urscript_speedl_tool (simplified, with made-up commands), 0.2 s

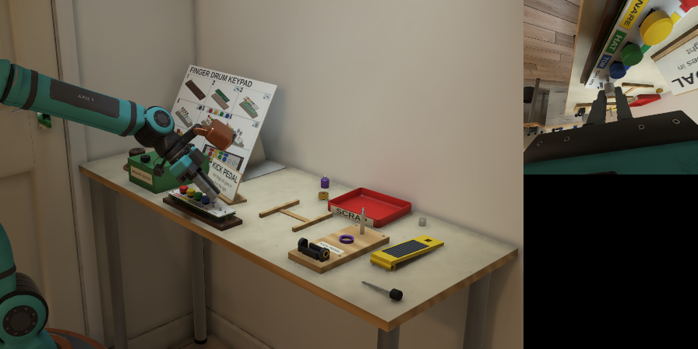R -126 665 1675, 66 74 -13, 20 -1 98, 17. Base. Camera 737, 0 35 94, 100 1 0

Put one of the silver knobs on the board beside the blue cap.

speedl(in_tool([0.016, 0.004, 0.017, 0.00, 0.00, 0.00]), a=5)
rq_move(254)
set_base([0.000, 0.000, 0.00])
